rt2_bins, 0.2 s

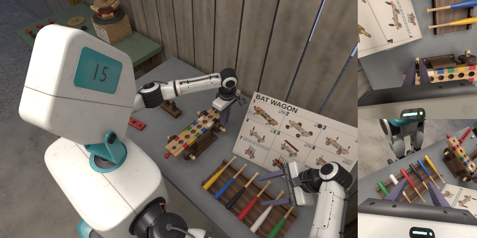R 414 -319 151, -23 52 -82, 70 68 24, 73. L 589 -5 130, 0 0 -100, -100 1 0, 12. Base. Camera 2 -402 987, 41 50 -76, 71 -70 -9

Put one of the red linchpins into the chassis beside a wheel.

0 128 128 128 128 128 128 109 128 127 121 128 128 128 254 128 128 128
